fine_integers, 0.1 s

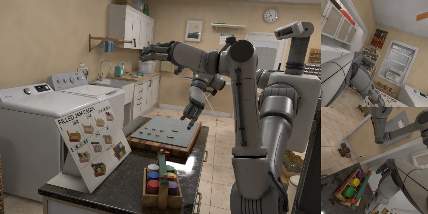R 385 243 1190, 33 26 -91, -58 82 3, 73, tips 9 -10 133, 16 110 135, 7 47 80, -11 43 71. L 390 470 1434, 86 -37 -34, -49 -78 -40, 104, tips 9 10 133, 25 -112 135, 6 -113 135, -11 -113 131. Base. Camera 22 1105 1465, 48 -85 -23, -85 -51 9
38478,24326,119043,-8153,26019,2153,7255,874,-1018,13296,1616,11047,13480,651,4667,8005,-1097,4347,7136,39043,47005,143415,-23347,10414,-17951,10370,877,989,13310,2491,-11247,13484,647,-11254,13532,-1139,-11323,13129,0,0,0

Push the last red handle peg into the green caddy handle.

done
